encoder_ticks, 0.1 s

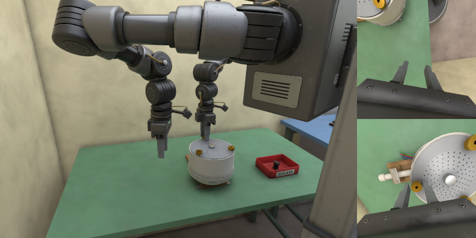R joints 85 -7 -114 94 -67 -6 122, 417 24 180, 0 0 -100, -92 38 0, 34. L joints 97 47 -125 137 -65 -18 -141, 341 307 234, 0 0 -100, -69 72 0, 42. Torso joints 917. Base. Camera -210 676 596, 73 -58 -35, -62 -78 0
3018,1973,752,3113,1286,1977,3440,34,3153,2580,621,3610,1308,1844,443,42,917,0,0,2048

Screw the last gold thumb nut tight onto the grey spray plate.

3055,1957,703,3127,1340,2004,3115,39,3157,2580,621,3613,1307,1847,445,42,915,0,0,2048
